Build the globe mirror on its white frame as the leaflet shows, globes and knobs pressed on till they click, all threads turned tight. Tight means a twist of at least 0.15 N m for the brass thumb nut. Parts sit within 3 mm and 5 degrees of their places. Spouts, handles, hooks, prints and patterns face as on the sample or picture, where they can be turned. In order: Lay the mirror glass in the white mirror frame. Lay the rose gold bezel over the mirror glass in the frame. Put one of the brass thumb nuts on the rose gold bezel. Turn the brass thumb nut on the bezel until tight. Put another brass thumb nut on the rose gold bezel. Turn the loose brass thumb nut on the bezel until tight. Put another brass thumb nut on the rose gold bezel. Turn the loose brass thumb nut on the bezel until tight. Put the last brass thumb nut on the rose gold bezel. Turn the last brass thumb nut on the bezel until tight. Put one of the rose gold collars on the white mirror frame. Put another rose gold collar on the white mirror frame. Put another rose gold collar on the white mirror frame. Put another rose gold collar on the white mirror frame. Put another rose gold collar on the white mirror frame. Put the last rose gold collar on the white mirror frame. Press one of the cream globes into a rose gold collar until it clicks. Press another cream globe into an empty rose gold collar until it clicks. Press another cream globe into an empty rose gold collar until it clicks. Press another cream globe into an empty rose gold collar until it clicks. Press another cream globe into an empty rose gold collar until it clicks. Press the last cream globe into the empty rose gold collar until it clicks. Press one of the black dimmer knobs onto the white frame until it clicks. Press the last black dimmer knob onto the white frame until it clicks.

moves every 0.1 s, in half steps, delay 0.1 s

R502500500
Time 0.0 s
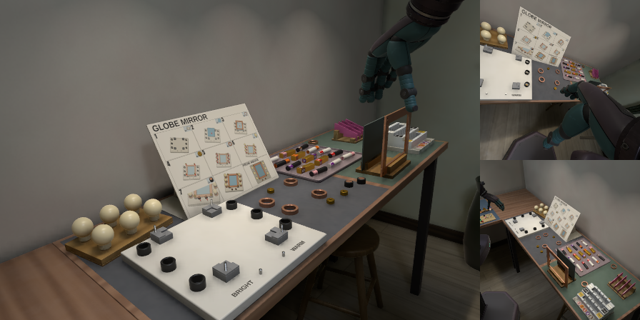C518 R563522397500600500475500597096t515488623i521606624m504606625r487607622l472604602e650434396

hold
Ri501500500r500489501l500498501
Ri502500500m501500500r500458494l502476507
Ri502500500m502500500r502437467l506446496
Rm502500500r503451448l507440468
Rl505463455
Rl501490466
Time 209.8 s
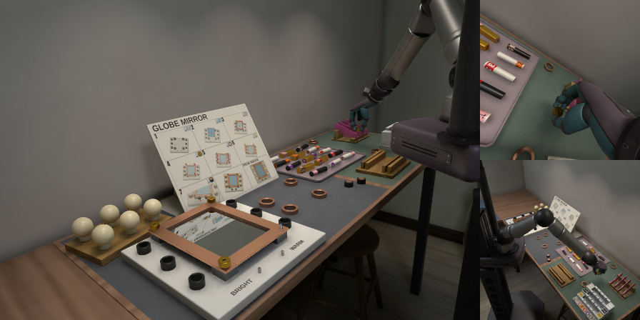C518 R619585607500600500435500576015t515531624i524560625m505562625r490542557l478542551e652469527

R401488413500450500500
R403488409500450500500e483482487
R406488406500450500500
R409488402498450501500
R412490401498452501500
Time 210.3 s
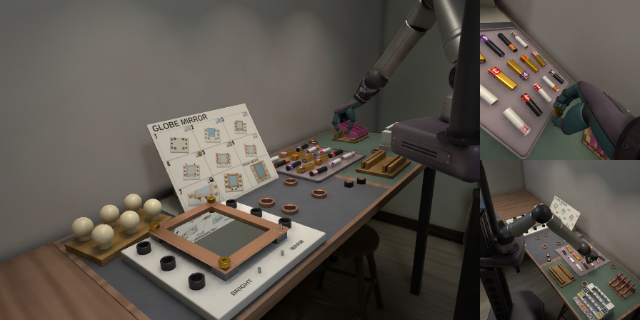C518 R599582588500600501413500549015t515531624i524560626m505562625r490542556l478542551e650465524

R412490399498452500500
R415492398500450500500
R418492394500450500500
R420492395500450502500
R423492391500450502500e463490493
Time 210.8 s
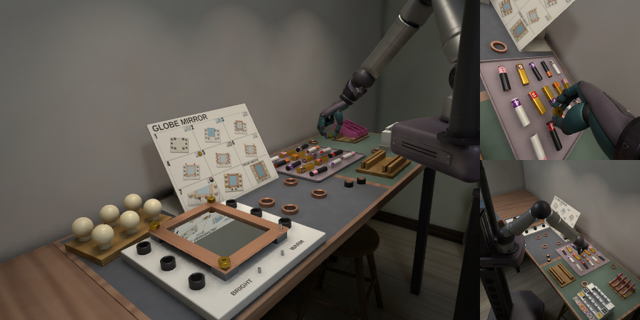C518 R579581565500600500401500511015t515531624i524560626m505562625r490542556l478542551e645462522

R424494392500450500500e458492493
R425494390500450500500e454492492
R427494389500452500500
R430494387500452500500
R430494385500452500500
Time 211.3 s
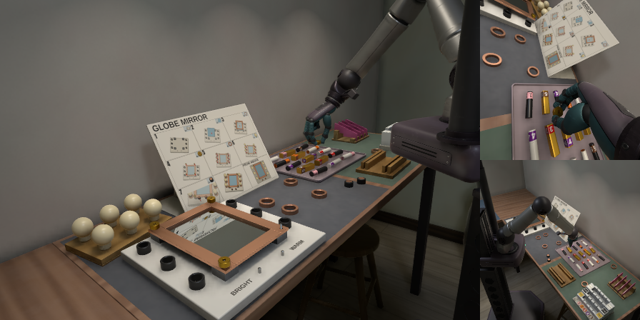C518 R565580545500600501402500480015t515531624i524560626m505562625r490542556l478542551e636460520

R432496386500450500500
R435496384498450500500
R437496383498450501500
R439496383498450501500
R441496382500450502500
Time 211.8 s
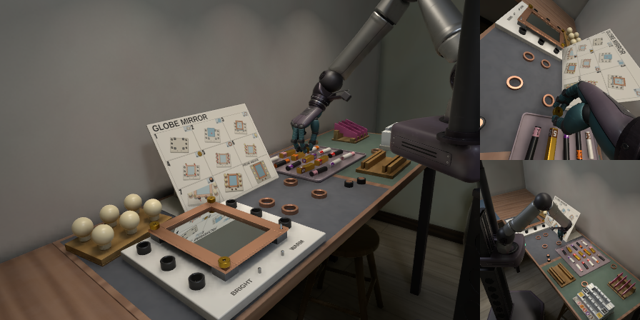C518 R549579519500600500418500443015t515531624i524560626m505562625r490542556l478542551e625461519

R442496380500452500500e429506480
R444498378500452500500e425506477
R447498377500450500500
R451500376500450500500
R456500375500450500500t500518494i497489496m501490496r500501500
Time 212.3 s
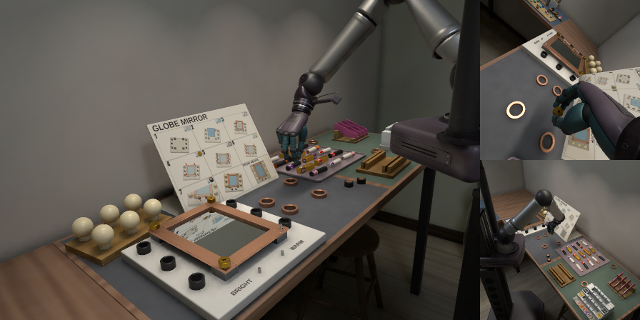C518 R538579497500600500440500420015t515531624i524560626m505562625r490542556l478542551e610463514

R458500374500452502500
R462500373500452502500
R467502372500452502500
R471504371500450500500
R474504369500450500500e421524447
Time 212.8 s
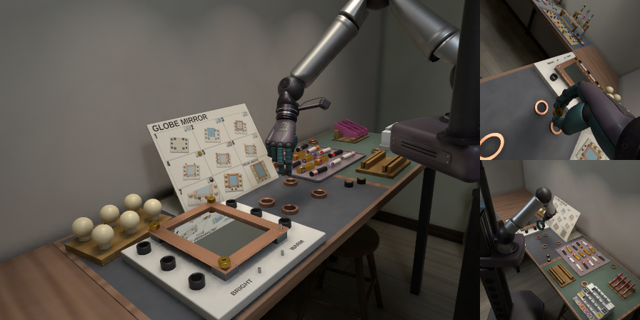C518 R529580471500600500471500404015t514531624i523560625m507562625r490543556l478542551e595467507

R476506368500450500500t503519494i498490496m499490496e420526440
R478508368500452500500
R480510367500452500500
R480512369500452500500
R481516371500452502500
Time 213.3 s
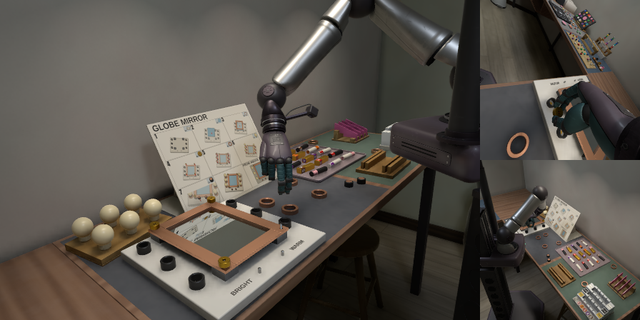C518 R524582441500600500510500400015t514531624i523560625m506562625r490543556l478542551e579473495

R484524384500460502500
R487528404500470502500
R493522438
R498512468500492500500
hold
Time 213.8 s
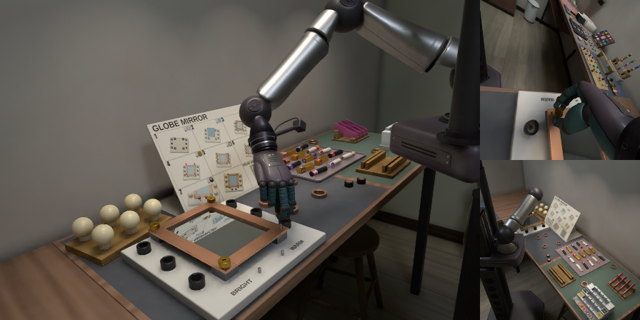C518 R521586423500600500530500404015t514531624i523560625m506562625r490543556l478542551e569480484

hold
hold
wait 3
R504498501
hold
hold
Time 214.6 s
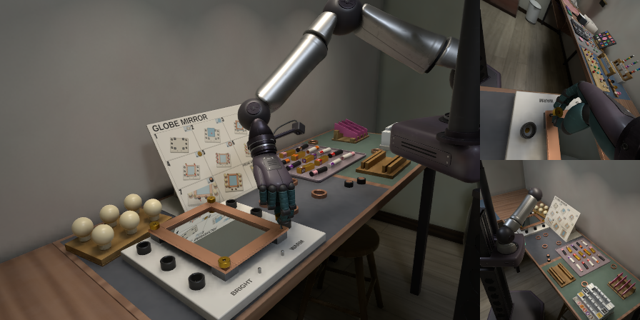C518 R521587423500600500530500405015t514531624i523560625m506562625r490543556l478542551e569481484

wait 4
R502506500
R503512503
R503516503
R503516503t503520494i499491497
R504514501
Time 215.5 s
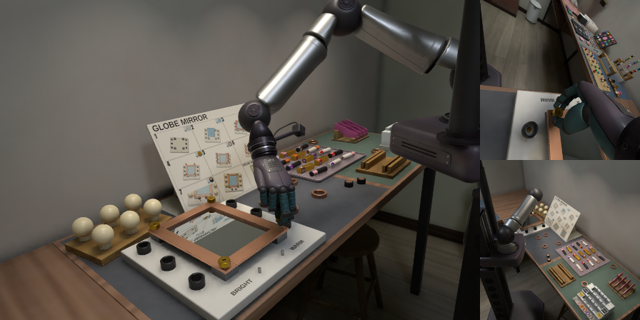C518 R521589423500600500530500405015t514531624i524560625m506562625r490543556l478542551e568482485

R502514500500506500500
R502508499500534500500
R502504499500562500500e522470512
R504500501500560500500
hold
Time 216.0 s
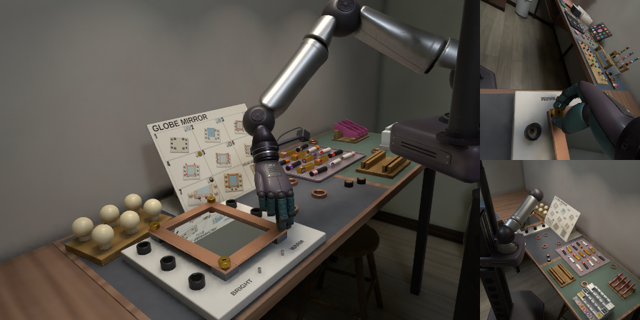C518 R521591423500600500506500400015t515531624i524560625m506562625r490543556l478542551e570479486

hold
hold
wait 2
R502498500t502510498i499495499m500494498
R502496500t500499500i500499500m500499500
Rt500498500i500502500m500502500
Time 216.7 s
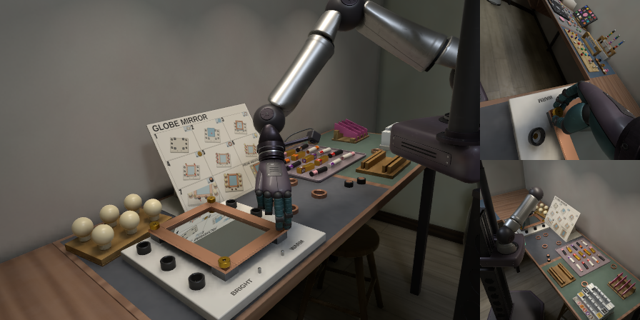C518 R521591423500600500499500400016t514530625i525561626m506563626r490543556l478542551e571478487

R502496500500496500500t500496500i500504500m500504500
R502496500500482500500t500491499i500512499m500510499r500499502l500499501
R502496500500466500500t501490500i499513500m500512499r500500504l501498505
R502498499500454500500t501493500i499509500m500507500r500499504l500499504
R502500499500450500500m500502500r500497504l501498504
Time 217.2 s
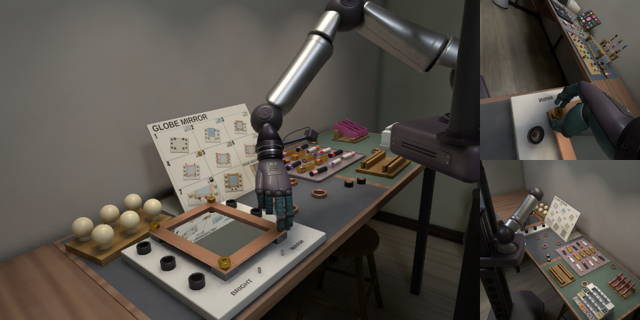C518 R521590424500600500510500401038t515521624i524573625m506574625r490543559l478540554e570481486

R502500499500462500500r500498504l501499504
Rr500499505l501500504
hold
hold
Rr500500501l500500501
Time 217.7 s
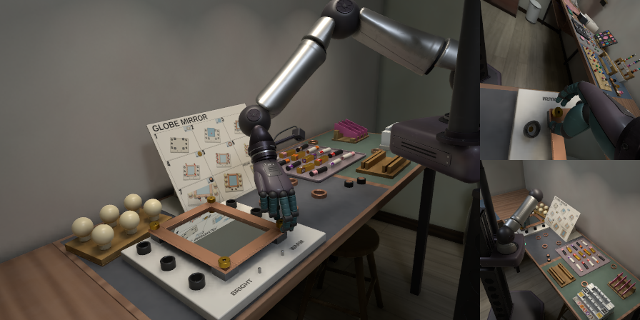C518 R521590424500600500530500405041t515519624i524575625m506575625r490540566l479539560e568483485

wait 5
R503500488
R505502479
R519502476
R533502477
R536500474
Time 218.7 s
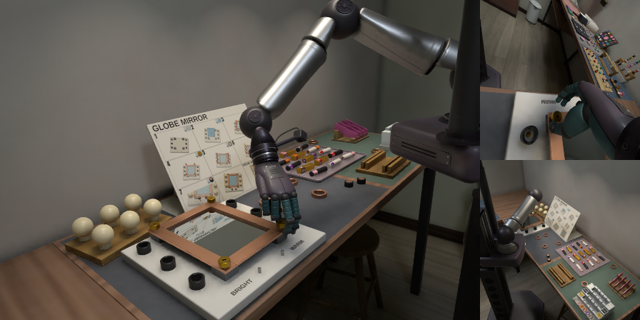C518 R523591420500600500530500405043t515517625i524575625m506575625r490540566l479539560e567483484

R528498462t500503500
R508498454t500505500
R487498453t498507499
R464500470
R453500492t492505499
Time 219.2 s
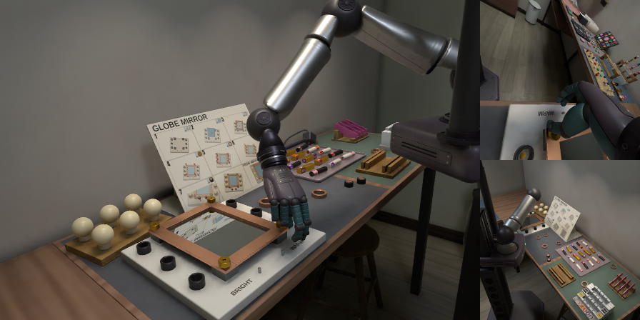C518 R523591412501600500530500405036t519524624i524575625m506575625r490540566l479539560e566483480

R458500520t492500500e490516491
R474500539t494497500e498508508
R499500543t498496501
R519500540t501496501
R537500524t503496501
